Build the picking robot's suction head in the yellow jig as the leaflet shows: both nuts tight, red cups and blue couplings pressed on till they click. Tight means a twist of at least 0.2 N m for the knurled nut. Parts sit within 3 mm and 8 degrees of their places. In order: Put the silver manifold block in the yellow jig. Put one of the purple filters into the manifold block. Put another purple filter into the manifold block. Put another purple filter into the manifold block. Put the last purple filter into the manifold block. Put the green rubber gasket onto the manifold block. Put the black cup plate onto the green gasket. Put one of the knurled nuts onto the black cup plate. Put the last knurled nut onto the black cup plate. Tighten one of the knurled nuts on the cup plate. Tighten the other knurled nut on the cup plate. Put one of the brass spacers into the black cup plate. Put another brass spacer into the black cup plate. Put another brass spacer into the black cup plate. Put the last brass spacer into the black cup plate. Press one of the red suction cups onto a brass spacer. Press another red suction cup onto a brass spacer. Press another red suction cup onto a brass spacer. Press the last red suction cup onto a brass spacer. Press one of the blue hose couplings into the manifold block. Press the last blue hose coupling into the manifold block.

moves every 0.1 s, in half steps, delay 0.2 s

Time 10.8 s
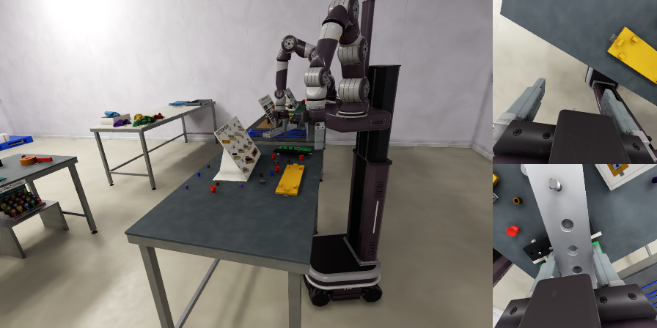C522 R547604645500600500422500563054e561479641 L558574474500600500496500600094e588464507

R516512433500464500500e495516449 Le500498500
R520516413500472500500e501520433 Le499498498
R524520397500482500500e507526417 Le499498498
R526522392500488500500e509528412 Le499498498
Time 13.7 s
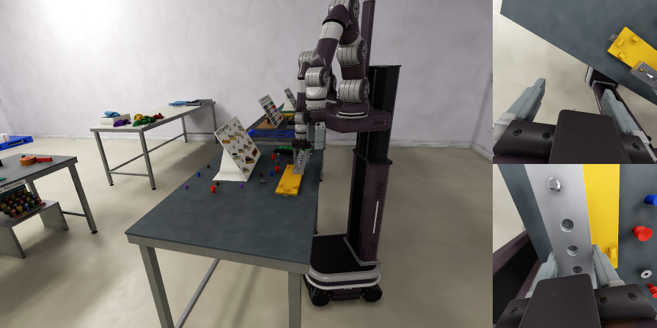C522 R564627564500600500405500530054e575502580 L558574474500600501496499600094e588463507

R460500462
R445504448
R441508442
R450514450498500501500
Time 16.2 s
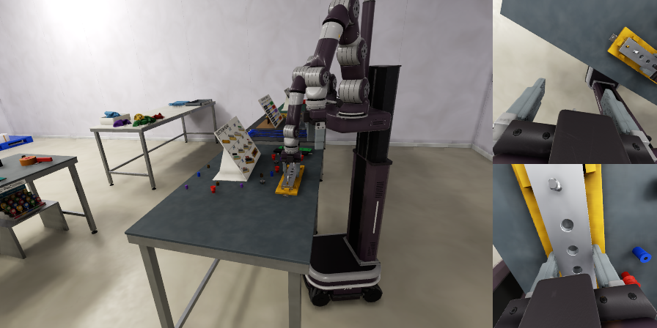C522 R548638549500600500404500529066e567518574 L558574474500600501496499600094e588463507

hold
hold
hold
R502486501
R501470502
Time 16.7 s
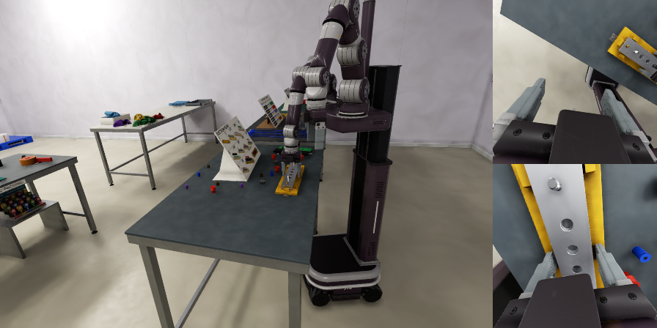C522 R548639549500600500404500530066e567519574 L558574474500600501496499600094e588463507

R500448508
R498432521500500500467
R489434549498500501500
R483448578498500501500
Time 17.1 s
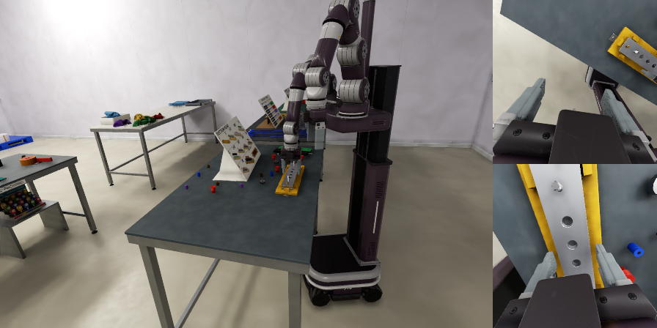C522 R548631550500600500404500529066e568510577 L558574474500600501496499600094e588463507

R478458596498500501500
R477462605
R477464607
R477464607504500499500
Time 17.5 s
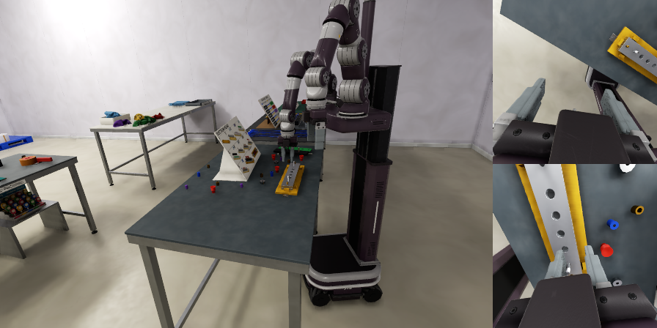C522 R544620566500600497404500529033e565498590 L558574474500600501496499600094e588463507

R477464607506500498500
R477464607
R478464609504500501500
R478466609
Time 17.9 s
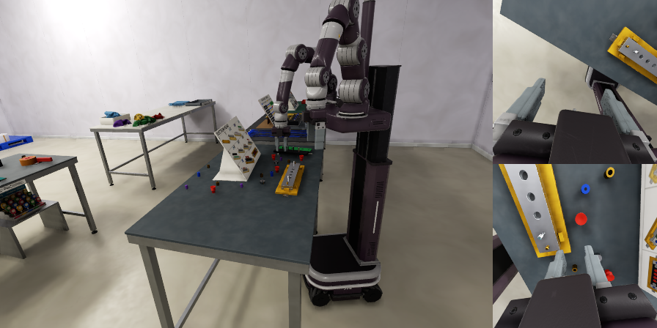C522 R539613587501600498404501529033e562490604 L558574474500600501496499600094e588463507

R475468607
R474470608
R474476608
R469480607
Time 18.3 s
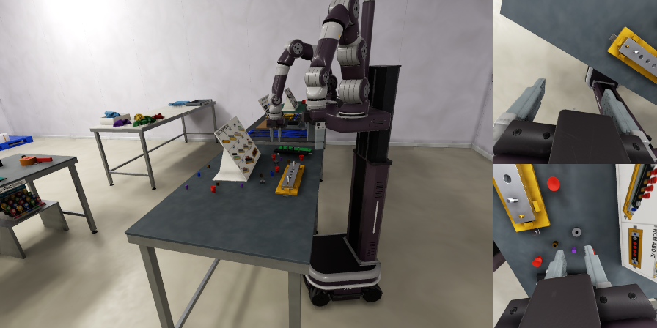C522 R533606609500600499404501529033e562485619 L558574474500600501496499600094e588463507

R467484608498502501500
R465490606494502502500
R460496606491500505500
R460502604489500505500
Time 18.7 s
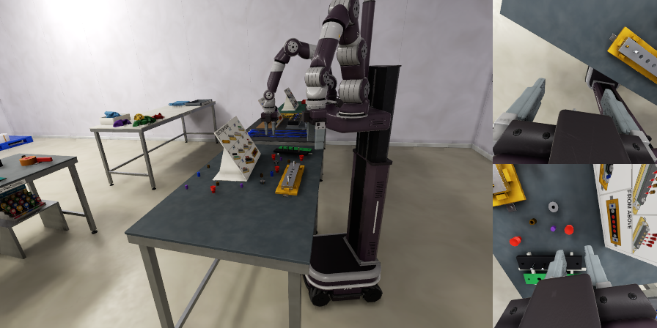C522 R526602631500600497404501530033e560484633 L558574474500600501496499600094e588463507

R460504606491500505500
R460508604
R451516596499502502500
R443530588
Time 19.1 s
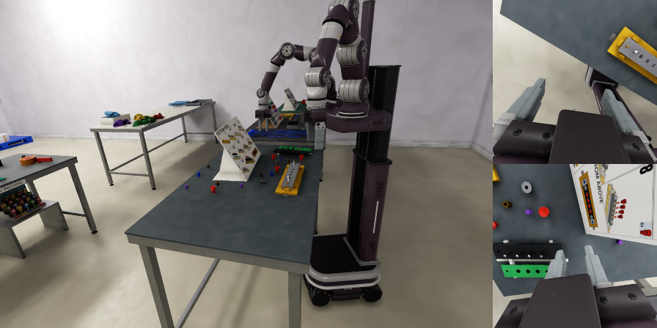C522 R517602652498599489404501529033e557490647 L558574474500600501496499600094e588463507

R434548565
R429564542501500502500
R432574524499500502500
R441576513
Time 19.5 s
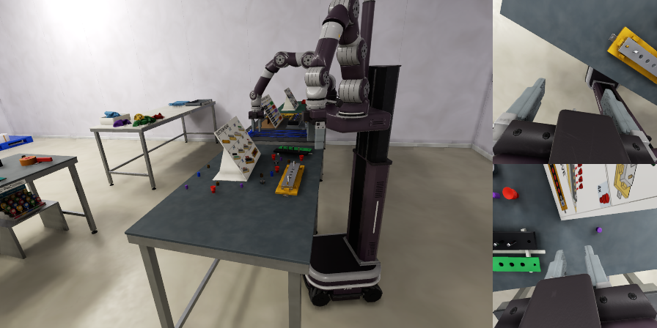C522 R504610668498599487405501530033e548505656 L558574475500600500496500600094e588463507

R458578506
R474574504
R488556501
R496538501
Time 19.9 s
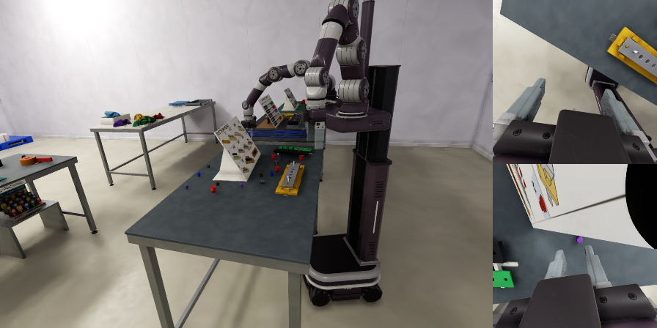C522 R493626670498599486404502530033e541523658 L558574475500600500496500600094e588463507

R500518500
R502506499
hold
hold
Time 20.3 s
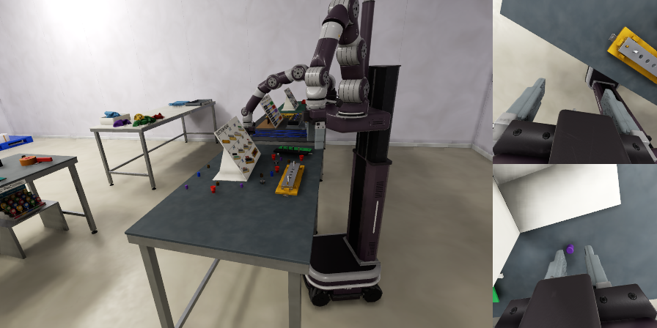C522 R492633670497599487405501530033e540528658 L558574475500600500495500600094e588463507

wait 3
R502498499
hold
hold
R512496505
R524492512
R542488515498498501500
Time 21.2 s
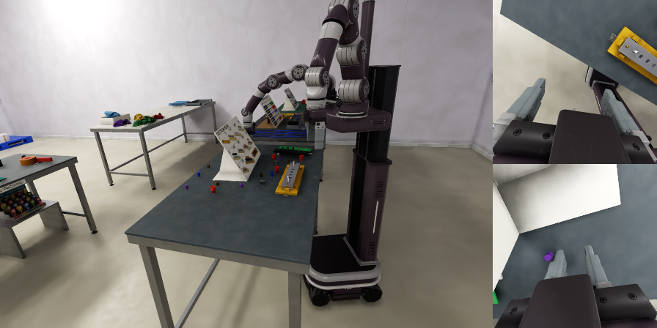C522 R492633670496599487405500530033e540527659 L558574474500600500496500600094e588463507

R555486509
R553488489500500500500
R543492470
R527506471
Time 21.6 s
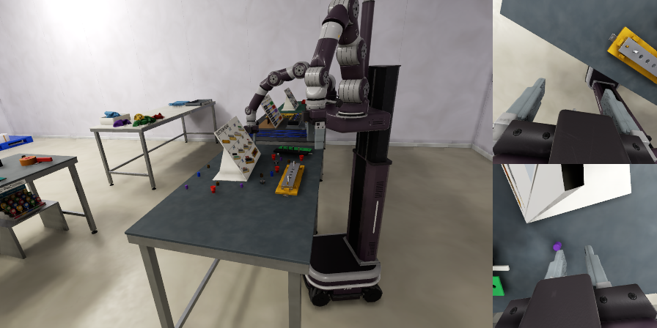C522 R501631672496599486404500529033e544520660 L558574475500600500495500600094e588463507

R514516483
R507514494
hold
hold
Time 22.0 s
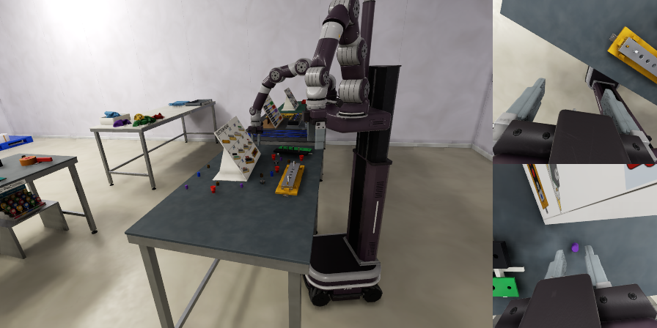C522 R506633667496599487404500529033e545520659 L558574474500600501496499600094e588463507

hold
R502498499
hold
hold
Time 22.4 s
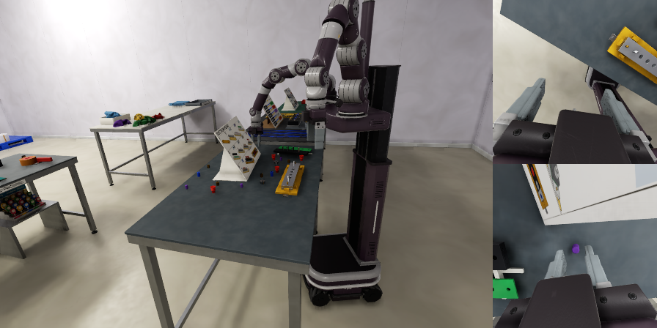C522 R506633668496599487404500529033e545520659 L558574475500600500496500600094e588463507

R501512502
R501524502
R502530499
R502528499
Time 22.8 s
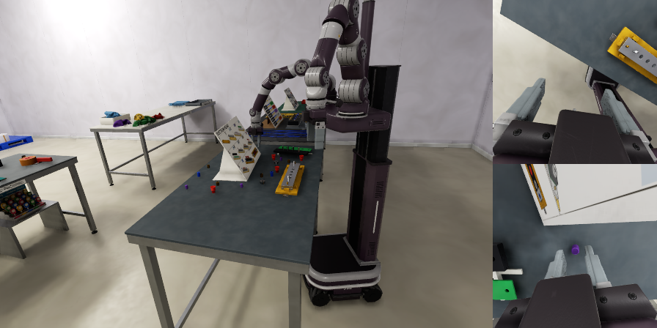C522 R505636668496599486404501529033e544522659 L558574474500600500496500600094e588463507

R502516499
hold
hold
hold
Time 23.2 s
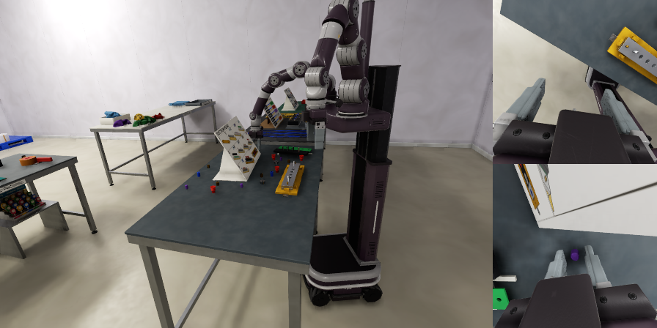C522 R505640668496599487404500529033e544526659 L558574475500600500496500600094e588463507

R502498501500500500467
hold
hold
hold
hold
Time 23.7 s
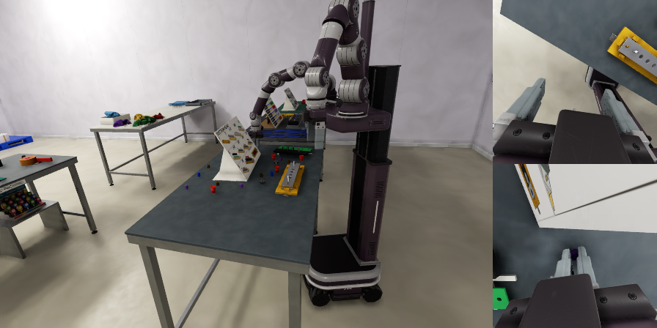C522 R506640668496599487404500529012e544526659 L558574475500600500496500600094e588463507

hold
R502486499
R502470499
R502444499
R505420496
R521410487
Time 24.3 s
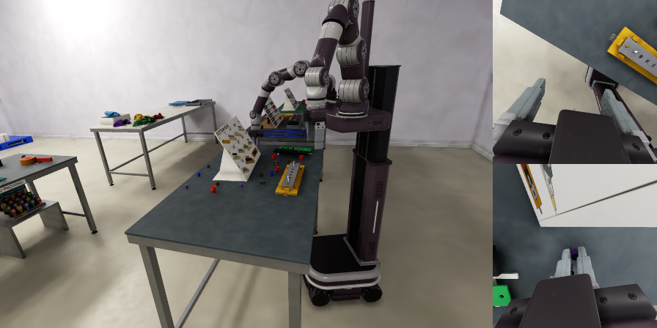C522 R506636668496599487404500529012e545520659 L558574475500600500496500600094e588463507

R540418474
R562444457
R580470445501500498500
R592492444513500494500
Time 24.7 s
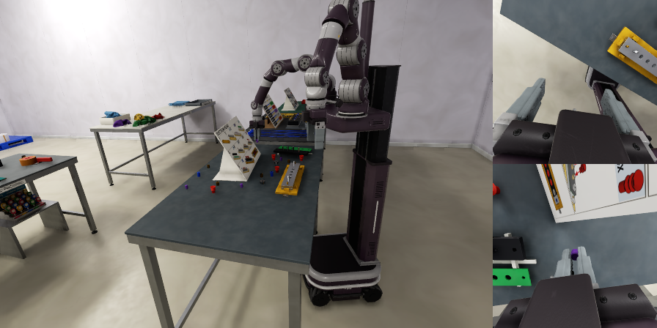C522 R511619664495599487404499530012e551503655 L558574475500600500495500600094e588463507

R596502442522500489500
R591506433519500492500
R582506426
R573506416
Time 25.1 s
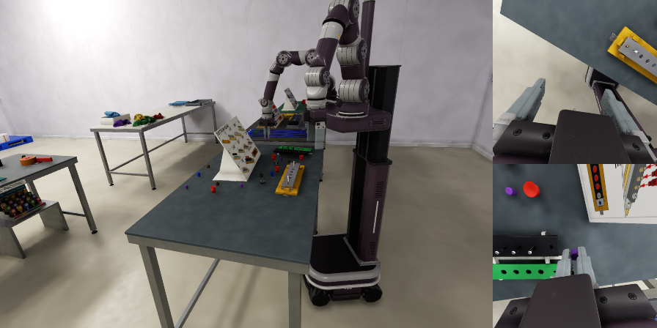C522 R530617652499600498405500530012e556495644 L558574474500600500495500600094e588463507

R561506409499498498500
R545508399
R531508393
R516506391
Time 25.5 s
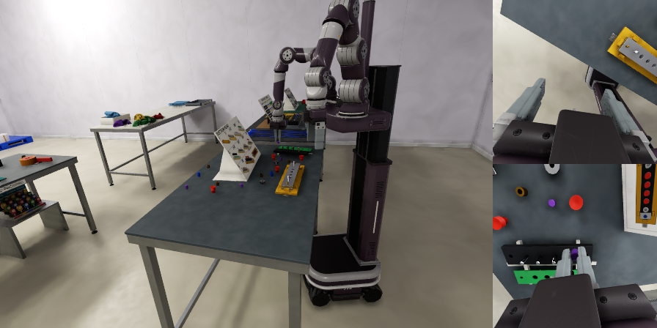C522 R544619634500600500404500529012e557493631 L558574474500600500495500600094e588463507

R504504388
R499502390
R498502386e520508413
R496502387e531510420
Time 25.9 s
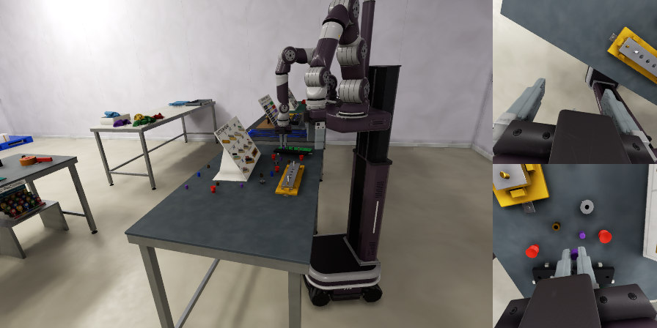C522 R547621611500600500404500529012e554494611 L558574474500600500495500600094e588463507

R498502386e534514425
R498502388
R500504387496500501500
R501506385492502502500
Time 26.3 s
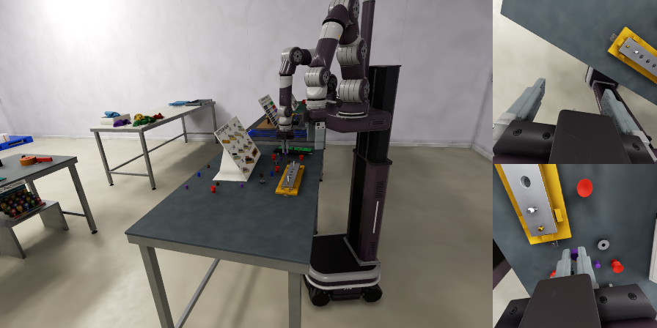C522 R547622588500600501404500529012e560497594 L558574474500600500496500600094e588463507

R501506383487500504500
R501506383482500503500
R500506387482500503500
R499510404487500504500
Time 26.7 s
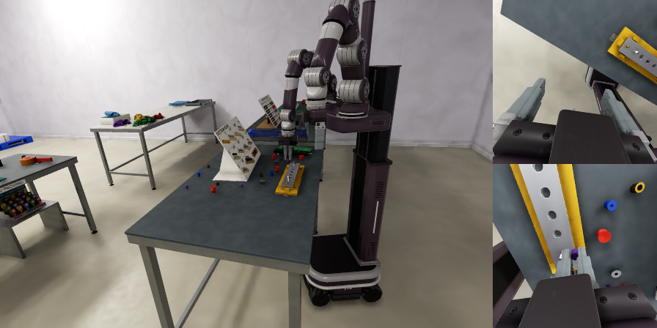C522 R547624564498600496404499530012e565501582 L558574474500600500496500600094e588463507

R499516425488500503500
R501522456
R501524481
R501514496
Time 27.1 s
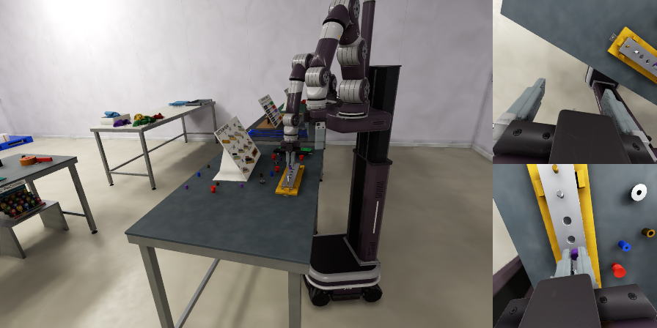C522 R547627546496599488405500530012e567507576 L558574474500600501496499600094e588463508

hold
hold
hold
hold
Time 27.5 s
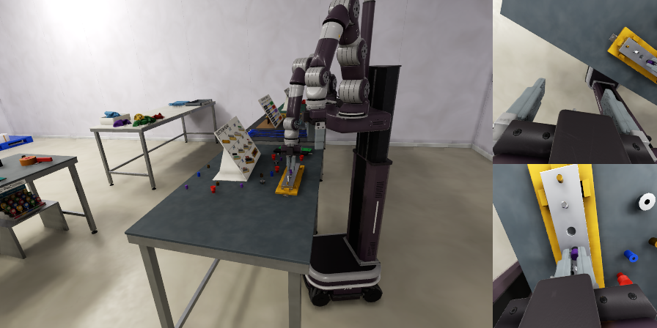C522 R547630545496599487405500530012e567509575 L558574474500600501496499600094e588463508

R501500504
R504502505
R504506505
R503508503
R501510502
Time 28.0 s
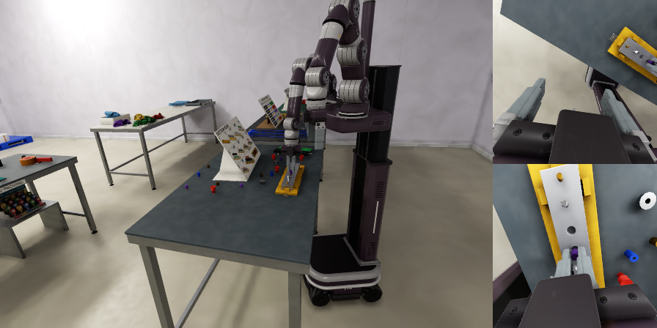C522 R547630545496599487405500530012e567510575 L558574474500600501496499600094e588463507

R500510500
hold
R503502503
hold
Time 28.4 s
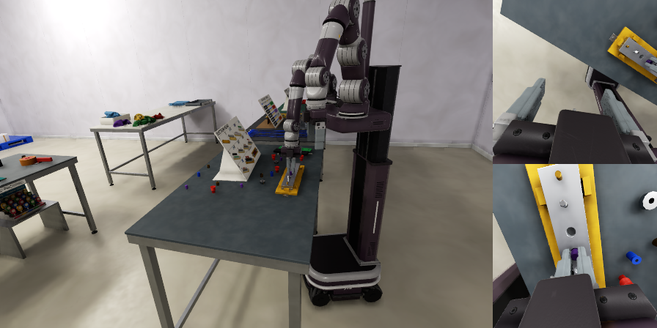C522 R547633545496599487405500530012e566512575 L558574474500600501496499600094e588463507

hold
R503498503500500500513
hold
hold
hold
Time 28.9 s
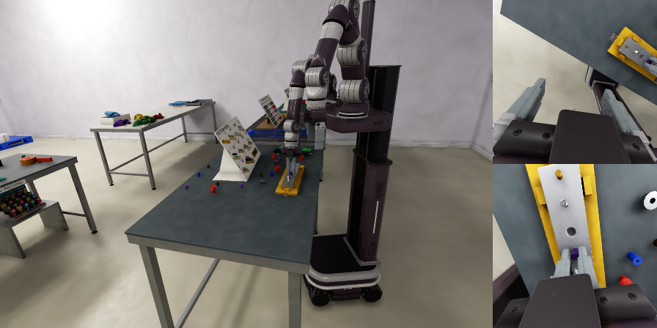C522 R547633545496599487405500530025e567512575 L558574474500600501496499600094e588463508

hold
hold
R501488502 L494504508500496500460
R501474504 L484512517500492500460
R500458515 L469522530501486502460
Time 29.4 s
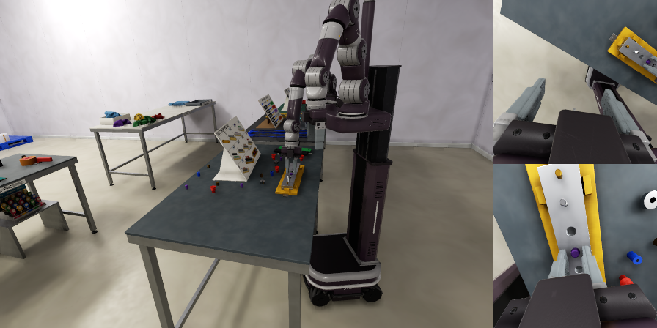C522 R547632545496599487405500530025e567511575 L557575475500600501494499600082e588464507

R500448529502500499500 L454532543499478502479
R499456559508500498500 L441544553498472501500
R498474586512500497500 L432550560500468500500
R497486603513500496500 L428552561501466502500
